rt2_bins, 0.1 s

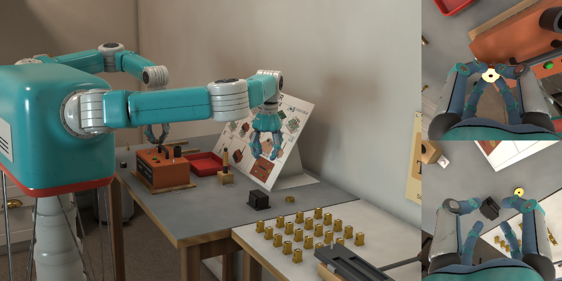R 531 -344 141, 0 1 -100, -7 -100 -1, 45, tips 0 -29 123, 29 0 123, 0 29 123, -29 0 123. L 376 27 117, 0 0 -100, 17 -99 0, 19, tips 0 15 122, 17 0 122, 0 -17 123, -15 0 122. Base. Camera -453 -1443 638, 55 78 -30, 81 -58 0

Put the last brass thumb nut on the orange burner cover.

0 135 115 118 128 128 104 164 128 128 128 128 128 128 128 128 128 128 128 128 128 128 128 128 128 128 247 128 128 128 128 128 128 128 128 128 128 128 128 128 128 128
